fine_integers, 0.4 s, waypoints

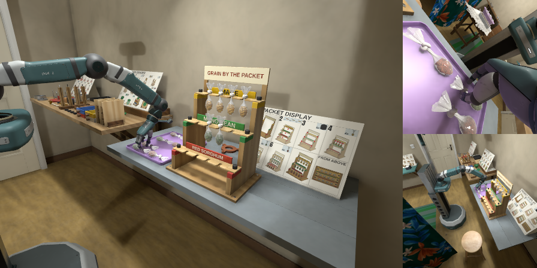R 578 68 36, -6 15 -99, -94 -35 0, 15, tips 15 26 124, 15 69 125, 6 44 74. Base. Camera 260 -880 446, 56 76 -33, 81 -58 4
57789,6809,3613,-24980,17343,2102,1489,1528,2624,12398,1536,6858,12486,620,4369,7390,0,0,0

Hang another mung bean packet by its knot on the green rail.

57672,6964,2414,-24976,17322,2058,758,1539,3193,12409,1558,6360,12490,609,4381,7421,-7,0,3
